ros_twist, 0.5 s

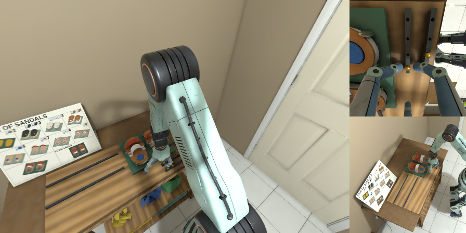R 333 -157 37, 0 0 -100, -66 75 0, 81, tips 0 -21 147, 18 11 146, -88 51 135. Base. Camera 23 142 737, 46 -61 -65, -80 -60 0

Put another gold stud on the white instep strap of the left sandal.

twist: {linear: {x: 0.000, y: 0.000, z: 0.000}, angular: {x: 0.00, y: 0.00, z: 0.00}}
gripper: {position: 0.072}
thumb: {thumb_x: 0.000, thumb_y: 0.012, thumb_z: 0.002}
index: {index_x: -0.012, index_y: -0.005, index_z: -0.001}
middle: {middle_x: 0.000, middle_y: 0.000, middle_z: 0.000}
cmd_vel: {linear: {x: 0.000, y: 0.000}, angular: {z: 0.000}}
